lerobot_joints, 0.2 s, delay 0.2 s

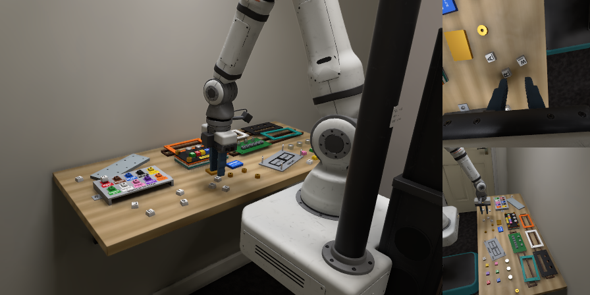R joints -16 16 141 1 22 -70, 373 90 67, 0 1 -100, -100 10 0, 28. Torso joints 433. Camera -328 664 498, 71 -59 -37, -63 -78 3
{"j1.pos": -15.9, "j2.pos": 16.0, "j3.pos": 141.2, "j4.pos": 1.0, "j5.pos": 22.4, "j6.pos": -69.5, "grip.pos": 25, "t1.pos": 432.6}

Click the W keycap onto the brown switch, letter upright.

{"j1.pos": -13.4, "j2.pos": 19.6, "j3.pos": 145.1, "j4.pos": -0.5, "j5.pos": 14.8, "j6.pos": -95.0, "grip.pos": 25, "t1.pos": 432.6}
